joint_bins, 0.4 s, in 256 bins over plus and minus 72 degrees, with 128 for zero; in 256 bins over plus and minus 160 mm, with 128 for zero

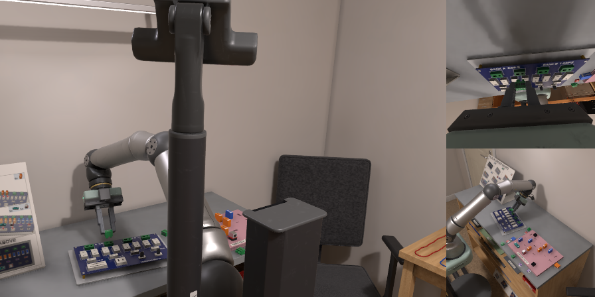R joints 16 52 26 66 -8 105 22, 553 7 70, -63 13 -76, -21 -98 0, 21. Torso joints 439. Base. Camera -529 463 625, 75 -61 -25, -62 -78 4

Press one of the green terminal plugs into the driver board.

128 129 128 129 128 127 128 0 128 128 128 128
